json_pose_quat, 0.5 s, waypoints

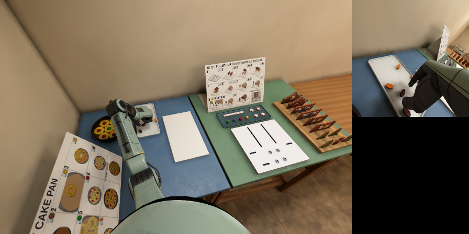R 699 244 49, 9 9 -99, 69 -72 0, 20, tips 19 29 149, 20 83 150, 8 52 90, -13 48 80. Base. Camera 109 6 766, 67 5 -74, 7 -100 0
{"arm": {"position": [0.699, 0.244, 0.049], "rotation": [0.023, -0.926, -0.371, -0.057], "gripper": 0.020, "thumb": [0.019, 0.029, 0.149], "index": [0.020, 0.083, 0.150], "middle": [0.008, 0.052, 0.090], "ring": [-0.013, 0.048, 0.080]}, "base": [0.000, 0.000, 0.000]}

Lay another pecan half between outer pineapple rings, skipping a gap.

{"arm": {"position": [0.708, 0.248, 0.041], "rotation": [0.014, -0.927, -0.369, -0.062], "gripper": 0.019, "thumb": [0.020, 0.029, 0.149], "middle": [0.007, 0.052, 0.089]}}
